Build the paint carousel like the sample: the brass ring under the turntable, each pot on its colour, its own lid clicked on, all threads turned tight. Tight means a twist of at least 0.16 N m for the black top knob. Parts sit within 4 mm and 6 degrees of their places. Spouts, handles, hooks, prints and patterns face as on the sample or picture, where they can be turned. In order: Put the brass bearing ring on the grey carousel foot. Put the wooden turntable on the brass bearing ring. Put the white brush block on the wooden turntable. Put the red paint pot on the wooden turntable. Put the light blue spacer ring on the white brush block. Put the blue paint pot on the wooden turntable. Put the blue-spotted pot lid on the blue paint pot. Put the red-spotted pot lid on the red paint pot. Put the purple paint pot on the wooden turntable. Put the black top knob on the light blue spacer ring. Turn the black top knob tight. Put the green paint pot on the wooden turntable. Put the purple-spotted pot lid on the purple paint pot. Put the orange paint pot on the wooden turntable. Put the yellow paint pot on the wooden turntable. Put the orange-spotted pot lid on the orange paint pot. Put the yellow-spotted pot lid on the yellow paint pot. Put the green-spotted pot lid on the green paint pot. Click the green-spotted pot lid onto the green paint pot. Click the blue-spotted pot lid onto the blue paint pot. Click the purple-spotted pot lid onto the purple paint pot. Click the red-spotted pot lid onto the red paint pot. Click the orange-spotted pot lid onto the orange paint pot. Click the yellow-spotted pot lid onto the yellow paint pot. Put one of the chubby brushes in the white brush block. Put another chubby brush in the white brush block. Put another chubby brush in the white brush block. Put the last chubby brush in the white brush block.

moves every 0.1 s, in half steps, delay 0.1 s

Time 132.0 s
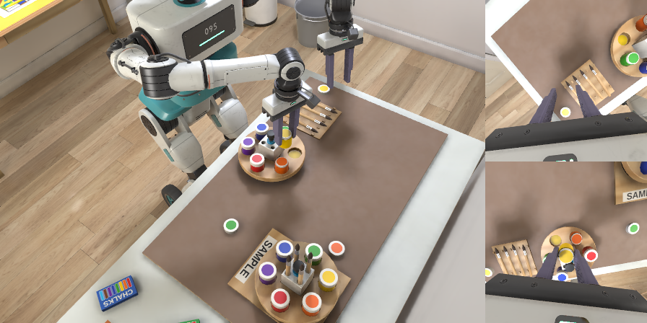C551 R521724453499600500417499444039e450651440 L563721507507598484408500461049e566665592

R519558511 L498498498
R508546503
R502530500
R500514500
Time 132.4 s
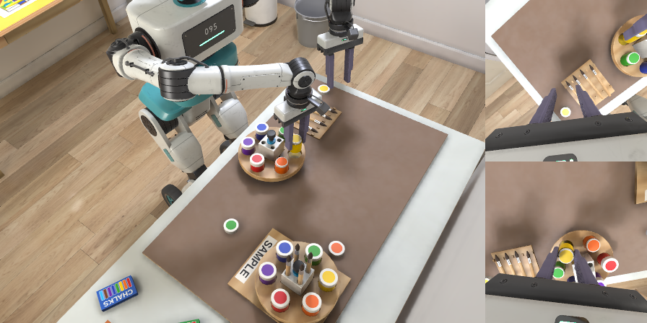C551 R526734455500600499417499445039e453655440 L563721506507598484408500461049e566664591

hold
hold
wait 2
R498506498502502500500
R498512496
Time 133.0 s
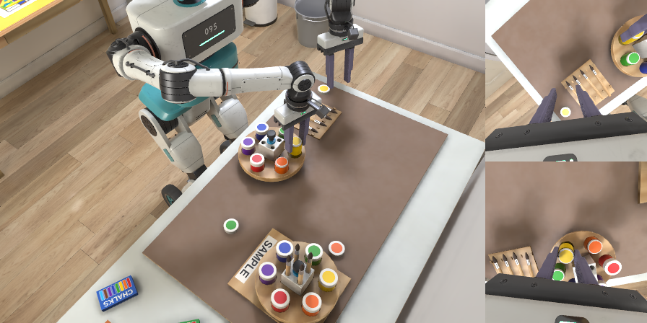C551 R526736455500600500417500445039e453656440 L563721506507598484408500461049e566664591

R500516496
R500518498
R500518500
R500514502500500500510
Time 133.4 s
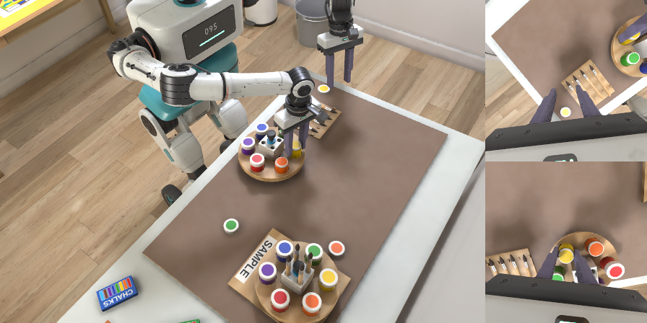C551 R525740455500600500416500445039e453658439 L563721506507598484408500461049e566664591

R500508502
hold
hold
hold
